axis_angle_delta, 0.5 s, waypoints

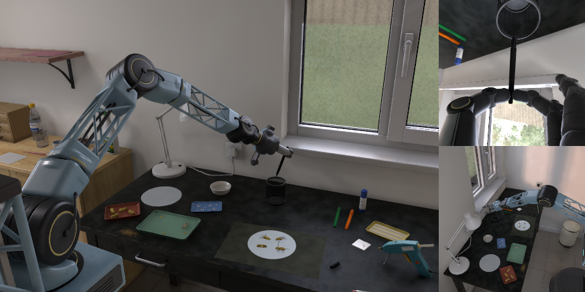R 1067 -189 224, 76 -37 -54, 46 89 4, 3, tips 0 -15 158, 30 95 176, 0 11 160, -30 95 176. Camera -378 -690 865, 81 45 -37, 48 -88 -3

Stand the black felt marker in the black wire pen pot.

position: 0.9 0.7 -0.5; rotation: -0.37 -0.72 0.58 3.5; gripper: 0.0; thumb: 0.0 0.6 -0.3; index: 0.0 0.1 0.0; middle: 0.0 -0.9 -0.5; ring: 0.0 0.0 0.0
